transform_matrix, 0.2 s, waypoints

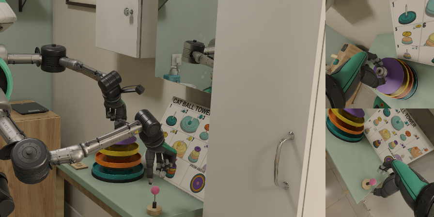R 547 -346 121, -1 0 -100, 74 67 -1, 53, tips 15 13 124, 24 81 125, 6 81 125, -10 40 66, -21 39 60. L 540 9 169, 1 -1 -100, -47 -88 1, 38, tips 15 -20 124, 24 -73 125, 7 -73 125, -10 -41 64, -22 -40 58. Base. Camera -14 -1717 696, 37 90 -24, 93 -37 5
right matrix: -0.674 0.738 -0.008 0.547 0.738 0.674 -0.001 -0.346 0.005 -0.006 -1.000 0.121; gripper: 0.053; thumb: 0.015 0.013 0.124; index: 0.024 0.081 0.125; middle: 0.006 0.081 0.125; ring: -0.010 0.040 0.066; little: -0.021 0.039 0.060
left matrix: 0.881 -0.473 0.011 0.540 -0.473 -0.881 -0.015 0.009 0.016 0.008 -1.000 0.169; gripper: 0.038; thumb: 0.015 -0.020 0.124; index: 0.024 -0.073 0.125; middle: 0.007 -0.073 0.125; ring: -0.010 -0.041 0.064; little: -0.022 -0.040 0.058
base: 0.000 0.000 0.000

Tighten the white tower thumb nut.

right matrix: -0.668 0.744 -0.010 0.547 0.744 0.668 0.000 -0.346 0.007 -0.008 -1.000 0.120; ring: -0.010 0.040 0.065
left matrix: 0.982 -0.188 0.010 0.539 -0.188 -0.982 -0.006 0.009 0.011 0.004 -1.000 0.171; ring: -0.010 -0.040 0.065; little: -0.021 -0.040 0.059
